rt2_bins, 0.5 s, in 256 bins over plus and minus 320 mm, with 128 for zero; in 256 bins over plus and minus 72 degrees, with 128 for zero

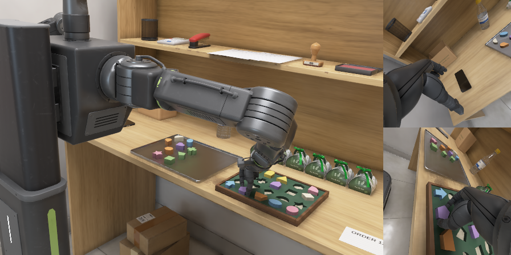R 392 -328 29, -1 1 -100, 58 82 0, 18, tips 13 18 105, 12 60 106, 5 37 55, -8 35 49, -18 35 45. L 361 413 281, 0 0 -100, -100 0 0, 81, tips 13 10 103, 18 -89 104, 3 -90 105, -11 -90 102, -24 -88 86. Base. Camera -454 -818 552, 72 61 -33, 66 -75 5

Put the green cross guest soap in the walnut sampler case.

0 130 132 137 127 127 128 172 128 126 128 128 130 128 128 128 130 128 127 130 128 128 129 128 128 128 128 128 128 0 128 128 128 128 128 128 128 128 128 128 128 128 128 128 128 128 128 128
